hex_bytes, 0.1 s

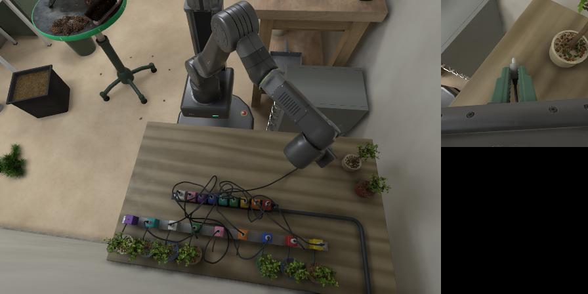R 310 705 305, 60 72 35, 52 -1 -86, 11. Base. Camera 740, -6 91 41, 100 7 0

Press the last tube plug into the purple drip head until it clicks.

89C8067317F96DE73FFEF800800800
